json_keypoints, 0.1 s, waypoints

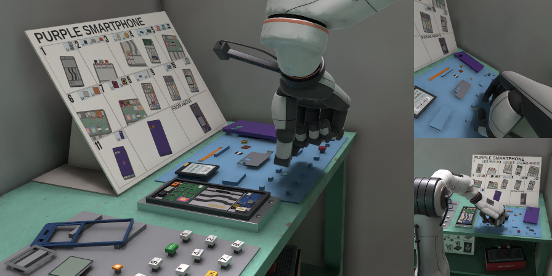R 555 -130 790, 14 -3 -99, 1 -100 3, 8, tips 25 45 154, 25 88 157, 9 62 105, -14 57 94, -31 55 85. Base. Camera 281 654 1098, 47 -83 -30, -88 -47 -5
{"arm": {"points": [538.8, -127.1, 909.2, 554.9, -116.5, 789.9, 555.2, -144.5, 790.7], "thumb": [24.7, 45.4, 154.4], "index": [25.0, 87.9, 156.5], "middle": [8.9, 61.6, 105.5], "ring": [-14.3, 57.2, 93.7], "little": [-30.5, 55.3, 84.5]}, "base": [0.0, 0.0, 0.000]}

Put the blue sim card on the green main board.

{"arm": {"points": [545.9, -125.9, 893.1, 560.8, -115.3, 773.6, 561.2, -143.6, 774.5], "thumb": [24.2, 44.4, 153.9], "index": [24.8, 88.1, 156.6], "middle": [9.6, 61.8, 105.4], "ring": [-14.4, 56.4, 93.7], "little": [-29.6, 55.5, 84.6]}, "base": [0.0, 0.5, 0.000]}
